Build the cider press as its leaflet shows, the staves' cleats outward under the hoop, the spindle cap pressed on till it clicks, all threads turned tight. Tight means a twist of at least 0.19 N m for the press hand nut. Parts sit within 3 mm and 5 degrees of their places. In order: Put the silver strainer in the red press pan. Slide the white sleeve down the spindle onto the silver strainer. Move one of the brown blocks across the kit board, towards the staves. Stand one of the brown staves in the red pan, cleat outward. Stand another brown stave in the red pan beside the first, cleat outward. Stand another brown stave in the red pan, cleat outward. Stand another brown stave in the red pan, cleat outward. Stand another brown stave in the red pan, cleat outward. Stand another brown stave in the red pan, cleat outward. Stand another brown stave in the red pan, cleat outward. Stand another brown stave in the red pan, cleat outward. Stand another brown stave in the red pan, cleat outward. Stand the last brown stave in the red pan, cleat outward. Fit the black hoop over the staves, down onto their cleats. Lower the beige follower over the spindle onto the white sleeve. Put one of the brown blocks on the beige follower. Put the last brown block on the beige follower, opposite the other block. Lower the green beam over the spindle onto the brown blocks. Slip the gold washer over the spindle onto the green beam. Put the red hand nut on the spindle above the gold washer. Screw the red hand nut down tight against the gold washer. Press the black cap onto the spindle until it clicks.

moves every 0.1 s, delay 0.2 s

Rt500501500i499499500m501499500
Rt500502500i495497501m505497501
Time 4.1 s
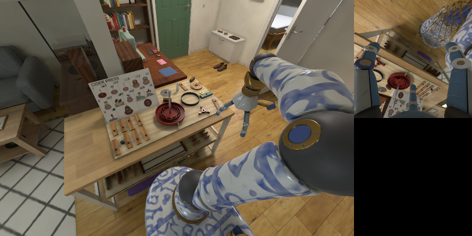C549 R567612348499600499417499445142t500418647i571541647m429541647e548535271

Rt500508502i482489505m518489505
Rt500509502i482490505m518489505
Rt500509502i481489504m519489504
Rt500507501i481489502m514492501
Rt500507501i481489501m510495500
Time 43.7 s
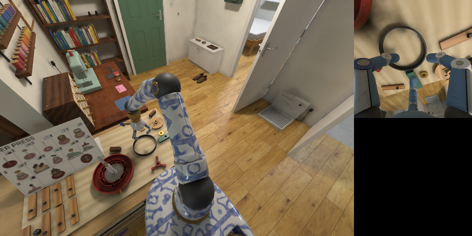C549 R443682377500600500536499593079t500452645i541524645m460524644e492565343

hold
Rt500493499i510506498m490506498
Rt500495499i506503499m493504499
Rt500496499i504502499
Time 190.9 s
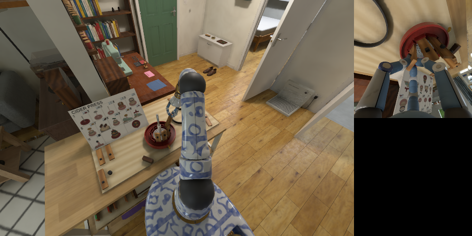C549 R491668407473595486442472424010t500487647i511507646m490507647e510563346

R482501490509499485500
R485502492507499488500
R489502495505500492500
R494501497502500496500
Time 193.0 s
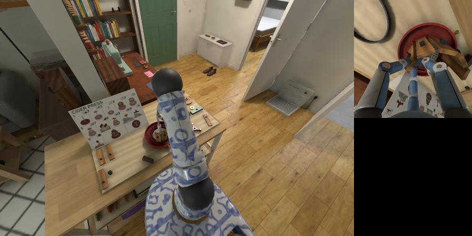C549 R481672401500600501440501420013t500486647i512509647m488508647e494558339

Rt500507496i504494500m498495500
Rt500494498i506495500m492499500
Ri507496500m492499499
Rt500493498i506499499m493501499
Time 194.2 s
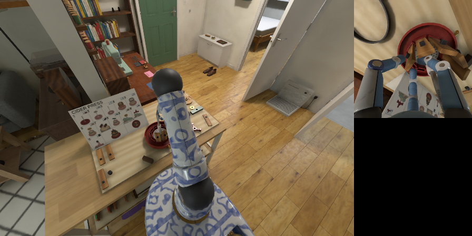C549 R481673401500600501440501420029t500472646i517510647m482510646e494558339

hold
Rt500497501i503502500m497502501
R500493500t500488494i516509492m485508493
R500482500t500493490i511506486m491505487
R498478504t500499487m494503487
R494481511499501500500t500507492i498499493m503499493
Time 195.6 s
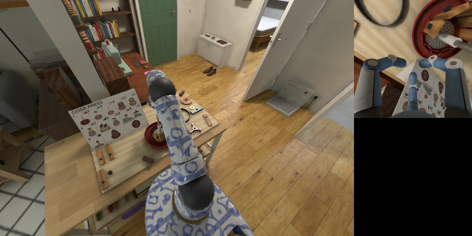C549 R465666418499600500434499425029t500476633i519511633m481511633e487572346

R445520470500504501500t500505497i492495496m508495496e468508486
R445520469500504500500t500501500i501501501m499501501
R444519469500504500500t500499501
R445519470500504500500
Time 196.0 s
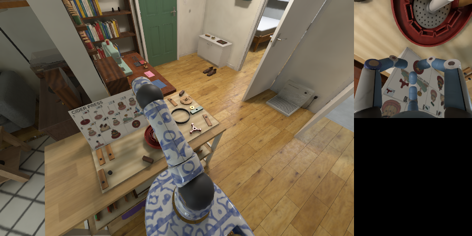C549 R440674407500600500429500429017t500481631i513507630m487507630e471577340

R446519470500504501500t500499501
R445520469500504501500
R448520466500505500500
R451519461500505500500
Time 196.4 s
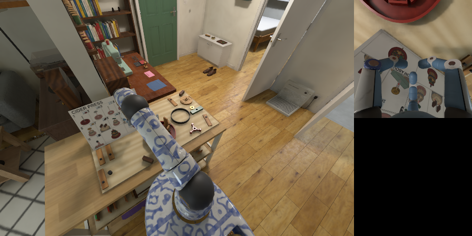C549 R417683394500600500425500434025t500479632i518510633m483510633e460586335

R458518454500504501500
R468516448500504501500e479498471
R477515443500504501500e480490467
R484512442500504501500
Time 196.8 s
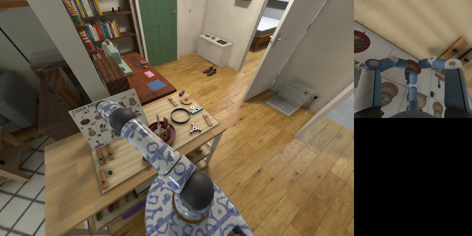C549 R400690380500600500421500438025t500479633i518511633m482511633e452592328

R490509450499504500500
R494506463
R496504479
R498502492500501500500
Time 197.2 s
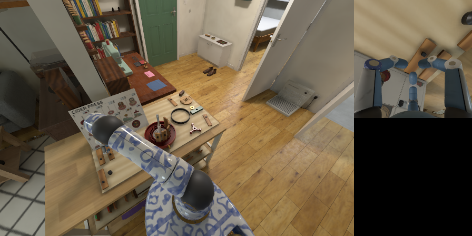C549 R392696355500600500417500444025t500479633i518511633m482511633e444586314

R500500499
hold
hold
hold
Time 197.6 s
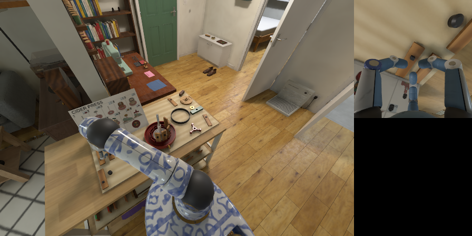C549 R391696351500600500417500445025t500479633i518511633m482511633e444586312

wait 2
R500507500
R500514500
R500518501
R500519501
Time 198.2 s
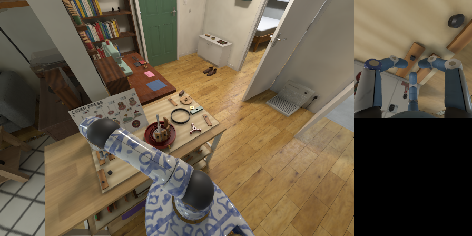C549 R391698351500600500417500444025t500479633i518511633m482511633e443588313

R501517500
R500513499
R500507499
R500502500
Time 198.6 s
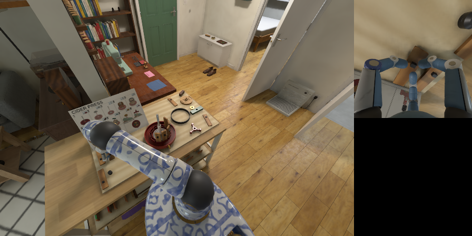C549 R391706352500600500417500444025t500479633i518511633m482511633e442593314

hold
Rm499500500
Rt500503500i498499500m502498500
Rt500505500i496497500m504497500
hold
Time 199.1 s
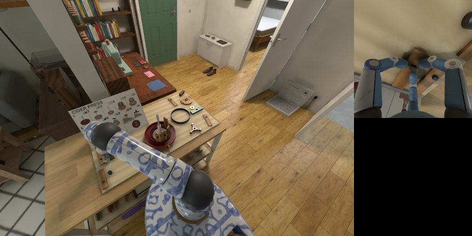C549 R391707352500600500417500444025t500479632i518511632m482510632e442593314

Rt500504500i496498500m504498500
Rt500503500i496498500m504498500
Rt500503500i496498500m504498500
Rt500504500i496498500m504498500
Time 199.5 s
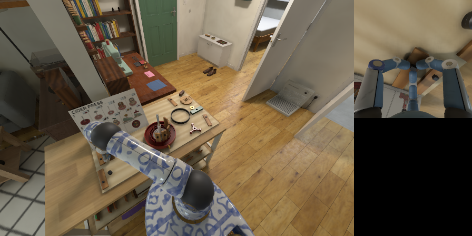C549 R391707352500600500417500444014t500485632i513508632m487508632e442593314

Ri501500500m499500500
Rt500500499i498499498m502499498
Rt500503497i494496495m506496495
Rt500505496i490494493m510494493
Rt500506496i489494493m511495493
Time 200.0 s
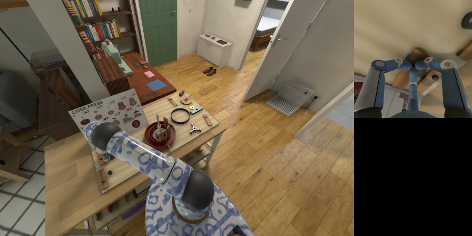C549 R391707352500600500417500444010t500488632i512507632m489506632e442593314

R500498500
R500489500
R502480500499500500500i489495493
R507477499498503500500
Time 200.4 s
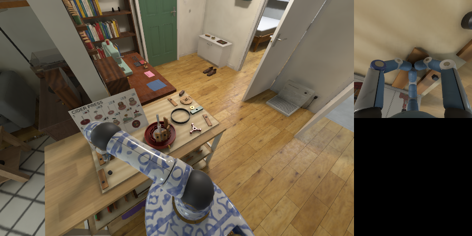C549 R391705352500600500417500444009t500488631i511506632m489505632e443592314

R515479498497506500500
R528483496495512501500
R542487494493518502500
R553488493490523501500
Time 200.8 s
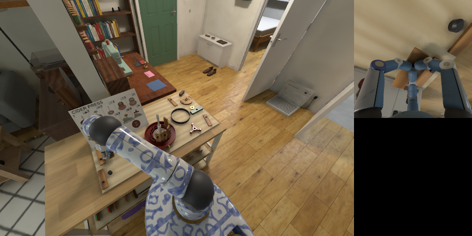C549 R397697350498600496412497453008t500488631i511506632m489505632e447581315

R559488492488525500500e529467513
R561490491488526499500
R563493491487526498500
R563496491486525498500
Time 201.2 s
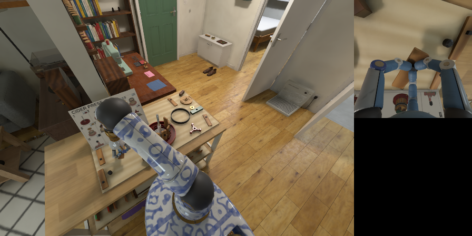C549 R421692346493598483401491487008t500488631i511506632m489505632e459567320

R562498491486525497500
R554500492488521496500
R545502494490517496500
R532507499492512497500
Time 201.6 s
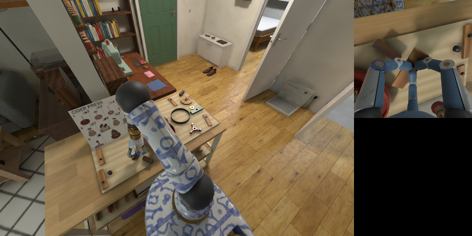C549 R445691342487594469403495523008t500488631i511506632m489505632e472560328

R520512503495507498500
R510516505
R505516506
R502510504
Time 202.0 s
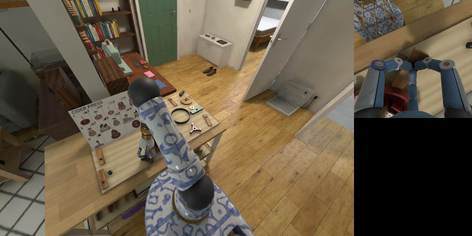C549 R455695342486592463406500535008t500488631i511506632m489505632e477564334

Rt500505497i489496492m512496492
hold
hold
Rt500502498i494498496m506498496
Rt500499500i499500500m500499500
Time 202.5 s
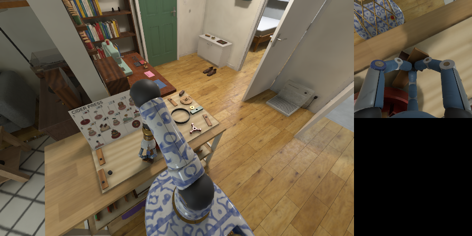C549 R456698343486592463406500535008t500488631i511506632m489506632e476566336

Ri501500500m499500500
Rt500498500i502501500m498501500
Rt500498500i502501500m498502500
Rt500497500i503502500m498502500
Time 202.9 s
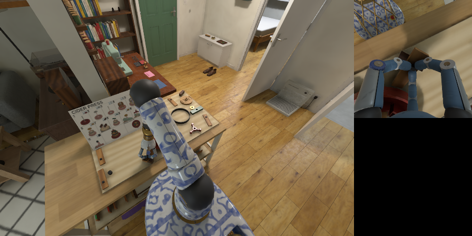C549 R456698343486592463406500535011t500487631i512506632m488506633e476566336

Rt500492500i507504500m493505500
Rt500491501i508505500m492505500
Rt500493501
Rt500496501
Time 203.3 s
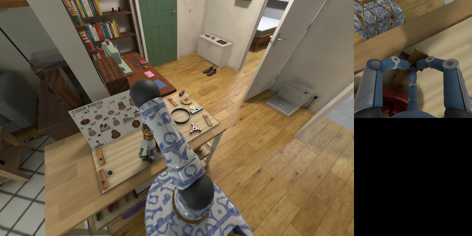C549 R456698343486592463406500535026t500479632i518510632m482510632e476566336

hold
Rm499501500
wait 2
R500499500
hold
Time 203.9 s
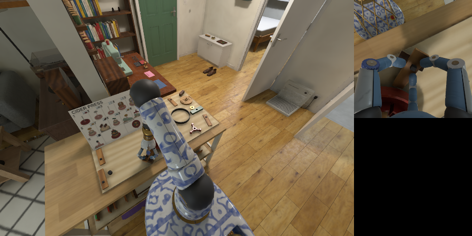C549 R456698343486592463406500535034t500475633i522512632m478512633e476566336

R501495502
R502487505
R502484506502498501500
R501487504504493501500
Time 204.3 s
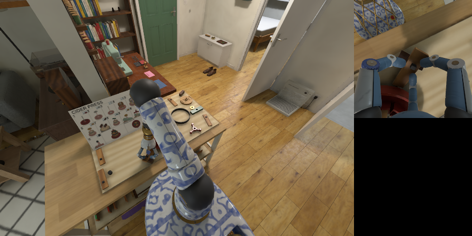C549 R456696344486592463406500535034t500475633i522512632m478512633e476565335

R500492500507487502500e498490488
R499495497510481503500
R498495495513476503500
R498495495514472503500
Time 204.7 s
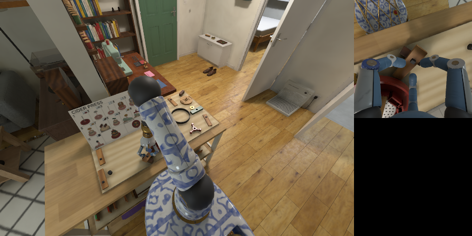C549 R456691345489595470402494518034t500475633i522512632m478512633e477559330

R497496494514471501500
R497496494514471500500
R497496494514470499500
R498496494513470498500
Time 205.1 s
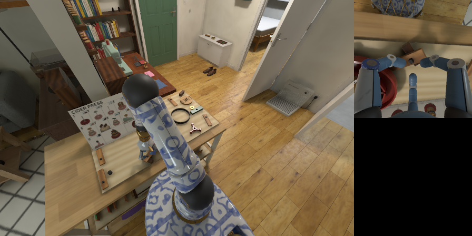C549 R455690343495599485402491480034t500475633i522512632m478512633e477555325

R498496494513471496500
R498496494512470494500
R497496494512470493500
R498497494512470492500
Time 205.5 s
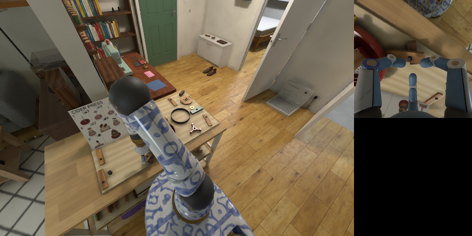C549 R455688342502600504424504435034t500475633i522512632m478512633e471550312

R498497494511471491500
R498498494510471489500
R498499494510472488500
R499500494510472487500
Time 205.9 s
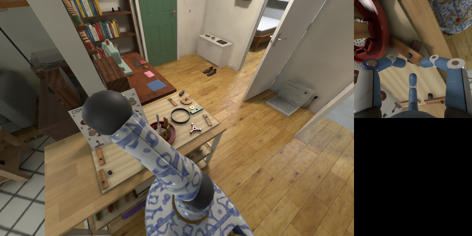C549 R454687340507598520455521413034t500475633i522512632m478512633e465550301

R498501494510472485500
R498501495509473484500e477521448
R498502495508473483500
R499504494508474482500
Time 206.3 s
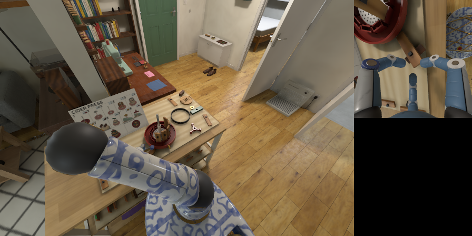C549 R453687338514592537499537407034t500475633i522512632m478512633e456555283

R499505494508474481500
R498505494507475480500
R498505495506476479500
R499505495506477478500
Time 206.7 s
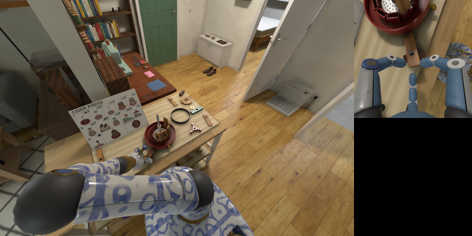C549 R453688336521581554549539422034t500475633i522512632m478512633e448568260

R499505495506477477500
R499505495505478476500
R499505495505480475500
R498505495504481474500
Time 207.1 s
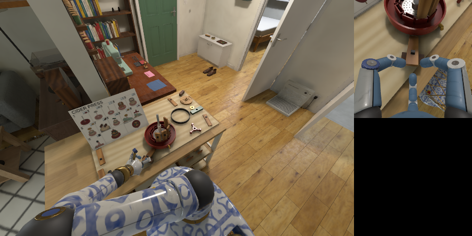C549 R452690335526569568582522447034t500475633i522512632m478512633e446579248

R498505495504482474500e497523487
R499506495504483473500e496524490
R499505495503484472500e496522493
R499505496502486473500
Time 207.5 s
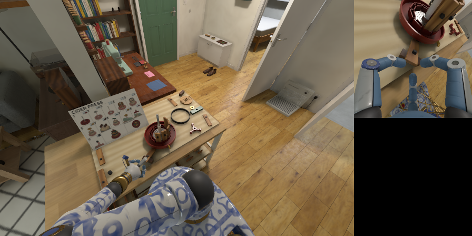C549 R451691333530554579595488472034t500475633i522512632m478512633e444589242

R499504497502489477500
R499503497502493483500
R500502498501496490500
hold
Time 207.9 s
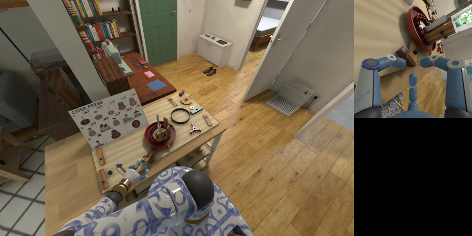C549 R451693331533541585589457486034t500475633i522512632m478512633e443595242

hold
R500500500500500500500
hold
Rt500507500i496498501m503498501
hold
Rt500507500m503498501
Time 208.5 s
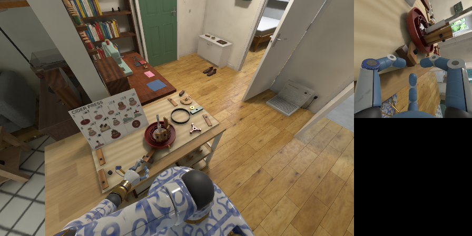C549 R451693331533539586588454488032t500477633i521512633m478512633e442596242

Rt500504500i496498501m504498501
hold
Rt500501501i496498501m504498501
Ri496498501m504498501
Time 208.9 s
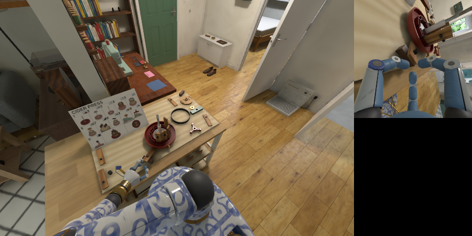C549 R451693331533539586588454488022t500484633i517510634m482510634e442596242

Rt500500501
Rt500500501i499499501m502499501
Rt500500501i500500502m501500502
Rt500500501i501501502m500500502
Rt500500501i501501502m499501502
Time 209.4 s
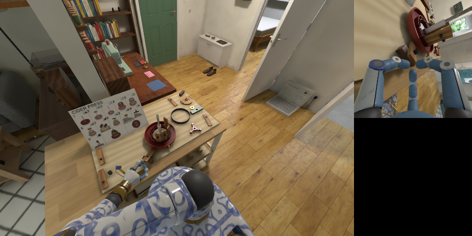C549 R451693331533539586588454488015t500484634i513508636m486508636e442596242

Ri502501502m498501502
R499501503501500500500t500499502i503501504m497502504
R499504506502500500500i503501504
R500506510502500500500i503502503m497501503
R502506513i503502503m497502503
R503504511i503502503m497502503
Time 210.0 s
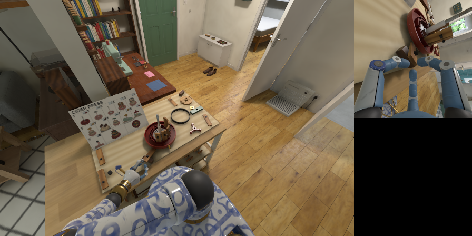C549 R451694333533538587588454487022t500483637i517509641m483510641e442599242

R502502505t500498502i503502503m497502503
Rt500495506i503502503m497502503
Rt500494507m497501502
Rt500493506
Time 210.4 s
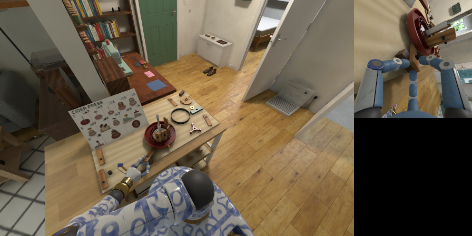C549 R452696336533537587588454486027t500483638i520512644m480512644e441601243

Rt500505504i494497501m506497501
Rt500506503i494497501m506497501
Rt500508501i494497501m506497501
Ri494497501m506497500
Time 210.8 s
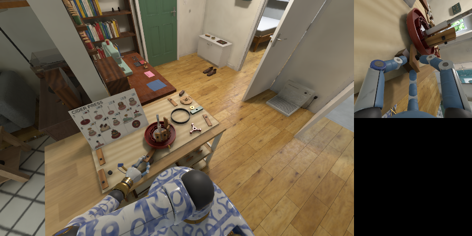C549 R452696336533537587588454487029t500479646i520512647m480512647e441601243

Ri494496500
Ri494496500m503498499
Ri493495499
Ri493496499m502499499
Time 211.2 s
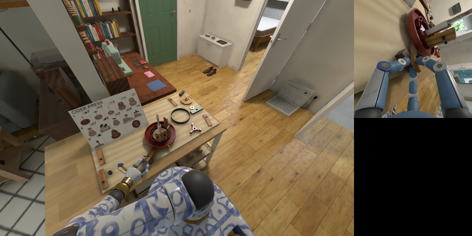C549 R452696336533537587588454487016t500484647i513508648m486508647e441601243

Rt500501499i492495497m503499498
Rt500502499i491495497m505499498
Rt500503498m507500497
Rt500504498m508500497
Rt500505498m509501497
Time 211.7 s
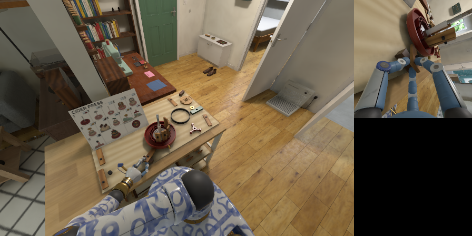C549 R452695336533537587588454486014t500484647i511506649m485507647e441601243

R499495497
R497487492
R496476489
R496466491500501501500e511467495
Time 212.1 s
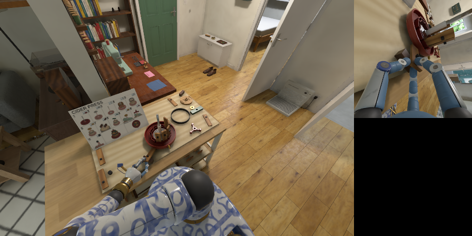C549 R451693335533537587588454487011t500486646i510505649m488510646e442598243

R497465496501502504500
R498472500501504508500
R498481506502507514500
R498488511503510520500
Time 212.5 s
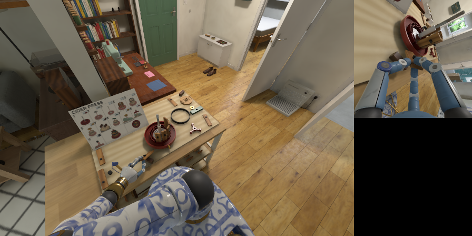C549 R450680332533539586590460484011t500486646i510504649m489510646e446585242

R499491514503513525500
R499491515503515528500
R499490516503516528500e503490505
R499490516503517528500
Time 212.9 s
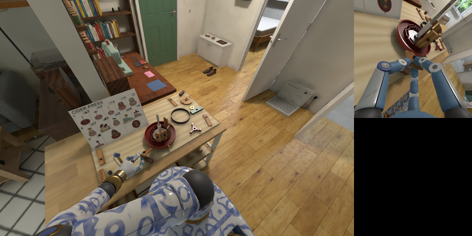C549 R449676337533546583594488469011t500486646i510504649m489510646e447581243

R498490516503518527500
R498491516503518527500
R498491516503519526500
R499490516503520526500
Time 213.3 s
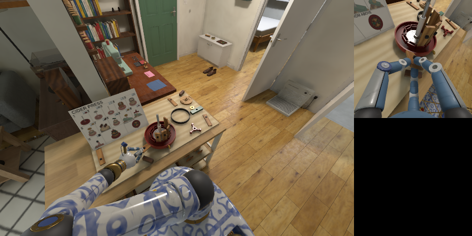C549 R448673343532556576580527447011t500486646i510504649m489510646e448576247

R499490517503521526500
R499491517503521525500
R498491516502522524500
R499490516502523523500
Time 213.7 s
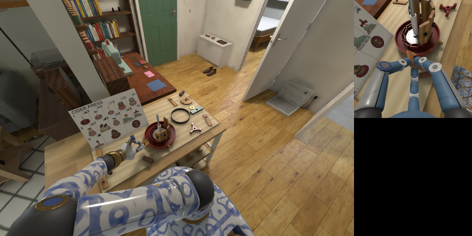C549 R448669351531566569540557428011t500486646i510504649m489510646e449569255

R499490517502524523500e503488519
R499490517502524522500e503490519
R498490516502525522500
R499491516502525520500
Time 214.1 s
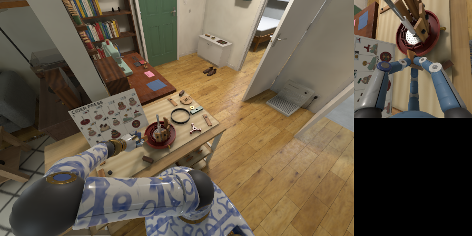C549 R447665357530574560493565424011t500486646i510504649m489510646e450563264

R499491516501526520500
R499491517501527519500
R499491517501527519500
R499491516501527518500
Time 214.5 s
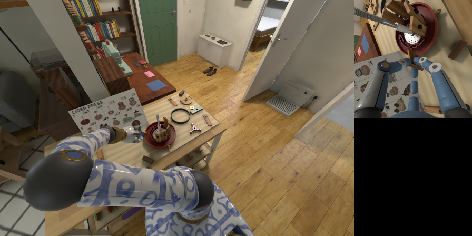C549 R447662363529580552452559435011t500486646i510504649m489511646e451560271

R499490516501528517500e500499516
R499491517501529516500e498502515
R499492517501529515500
R499492517501529514500
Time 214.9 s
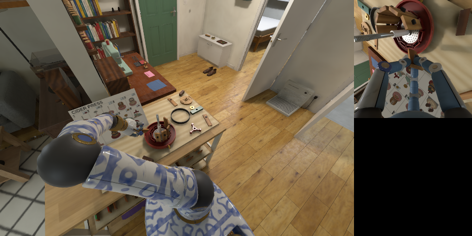C549 R446659369527587542418543463011t500486646i510504649m489511646e452558279

R499493517501530513500
R499494517500530513500
R499495517500530512500
R499496518500531511500
